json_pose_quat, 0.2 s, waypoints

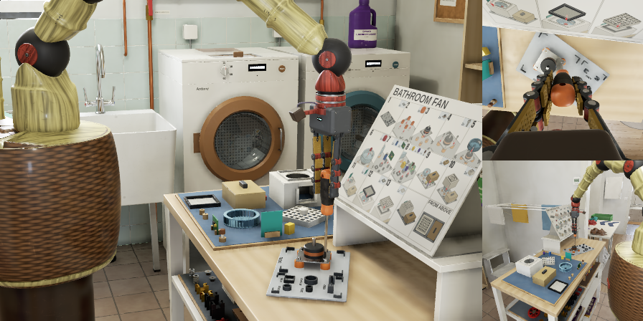R 413 -604 201, 1 0 -100, -21 -98 0, 31. Base. Camera -640 -1631 616, 60 76 -24, 78 -62 0
{"arm": {"position": [0.413, -0.604, 0.201], "rotation": [0.000, 0.995, -0.104, 0.004], "gripper": 0.031}, "base": [0.000, 0.000, 0.000]}

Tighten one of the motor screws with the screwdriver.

{"arm": {"position": [0.413, -0.602, 0.201], "rotation": [0.003, 0.989, 0.149, 0.002], "gripper": 0.021}}
